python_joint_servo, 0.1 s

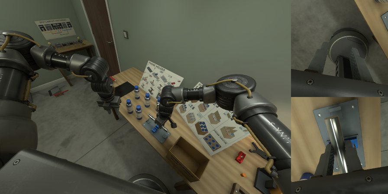R joints 89 -3 -116 87 -65 0 122, 478 -6 106, -1 0 -100, -85 53 0, 21. L joints 110 44 -117 129 -71 3 0, 420 290 242, 0 -1 -100, 14 -99 1, 39. Torso joints 829. Base. Camera 129 21 727, 68 17 -71, 24 -97 0
right.servo_j([1.548, -0.044, -2.017, 1.514, -1.128, 0.009, 2.124])
right.gripper.move(0.021)
left.servo_j([1.915, 0.767, -2.034, 2.246, -1.244, 0.058, 0.005])
left.gripper.move(0.039)
torso.move(0.829)
base.move(0.000, 0.000, 0.000)

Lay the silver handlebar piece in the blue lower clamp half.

right.servo_j([1.483, -0.068, -2.056, 1.442, -1.083, -0.029, 2.085])
right.gripper.move(0.000)
left.servo_j([1.915, 0.768, -2.034, 2.247, -1.244, 0.058, 0.006])
